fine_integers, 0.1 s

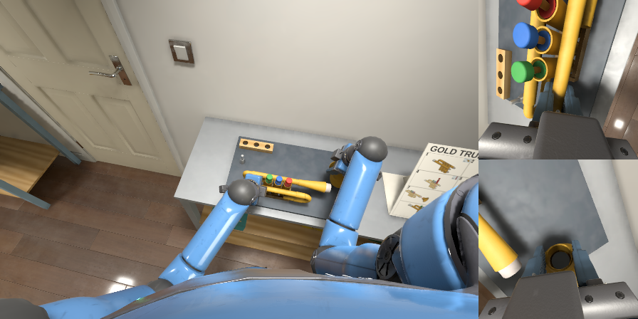R 453 -424 130, 34 -3 -94, 74 -61 29, 42. L 434 -137 88, 42 -35 -83, -78 32 -53, 18. Base. Camera 98 -11 831, 53 -9 -84, -16 -99 0
45267,-42405,13046,26308,12924,4448,4157,43394,-13749,8838,-15373,24025,-8193,1782,0,0,0

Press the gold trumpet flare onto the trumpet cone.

42136,-43816,12044,25099,13015,1931,3171,43414,-13778,8821,-15355,24032,-8245,1069,-3,-5,-1
